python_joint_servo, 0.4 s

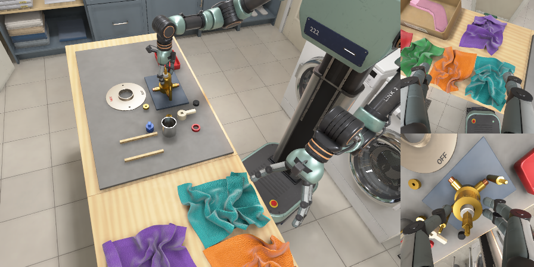R joints 10 42 87 42 -99 144, 459 -482 101, 0 0 -100, -83 -56 0, 56, tips 0 -37 145, 12 36 147, -12 36 146. L joints 24 0 113 0 -102 90, 603 238 279, 58 0 -82, 0 -100 0, 126, tips 0 75 145, 12 -74 147, -12 -74 147. Torso joints 792. Base. Camera 994 346 933, -43 -46 -78, -78 62 7
right.servo_j([0.183, 0.734, 1.525, 0.733, -1.720, 2.518])
right.gripper.move(0.056)
right.move_thumb(0.000, -0.037, 0.145)
right.move_index(0.012, 0.036, 0.147)
right.move_middle(-0.012, 0.036, 0.146)
left.servo_j([0.419, 0.005, 1.974, 0.004, -1.773, 1.573])
left.gripper.move(0.126)
left.move_thumb(0.000, 0.075, 0.145)
left.move_index(0.012, -0.074, 0.147)
left.move_middle(-0.012, -0.074, 0.147)
torso.move(0.792)
base.move(0.000, 0.000, 0.000)

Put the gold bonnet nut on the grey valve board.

right.servo_j([0.177, 0.737, 1.531, 0.734, -1.713, 2.930])
right.move_thumb(0.000, -0.038, 0.145)
